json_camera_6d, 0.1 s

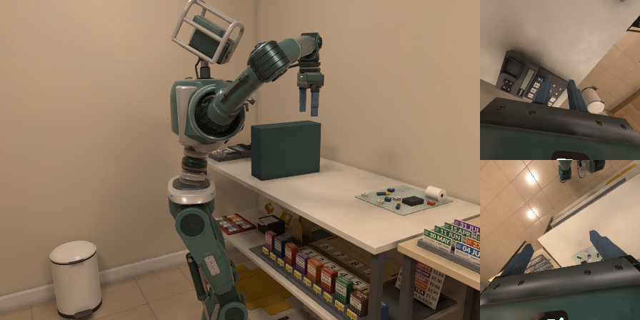R 220 -161 1297, 2 97 24, -15 -24 96, 110. L -6 -186 2181, 2 97 25, -66 20 -72, 30. Base. Camera 562, -2 -97 -24
{"right": {"position": [0.220, -0.161, 1.297], "rotation": [-0.989, 0.053, -0.137, -0.146, -0.238, 0.960], "gripper": 0.110}, "left": {"position": [-0.006, -0.186, 2.181], "rotation": [0.747, 0.154, -0.646, -0.664, 0.196, -0.721], "gripper": 0.030}, "base": [0.000, 0.000, 0.000]}

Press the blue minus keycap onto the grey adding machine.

{"right": {"position": [0.221, -0.161, 1.297], "rotation": [-0.989, 0.053, -0.137, -0.146, -0.239, 0.960], "gripper": 0.110}, "left": {"position": [0.044, -0.204, 2.135], "rotation": [0.452, 0.206, -0.868, -0.892, 0.131, -0.433], "gripper": 0.030}, "base": [0.000, 0.000, 0.000]}
